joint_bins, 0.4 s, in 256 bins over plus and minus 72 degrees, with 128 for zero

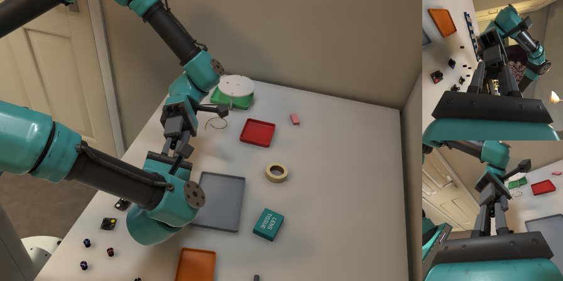R joints 1 52 82 74 78 63, 657 -49 179, -1 100 0, 96 1 -27, 12. L joints -3 54 82 78 74 -63, 658 -9 175, 0 -100 0, -33 0 94, 31. Camera 789 -651 765, -6 74 -67, 99 10 3

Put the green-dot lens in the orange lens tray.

128 128 128 128 128 46 0 128 128 129 129 128 209 0
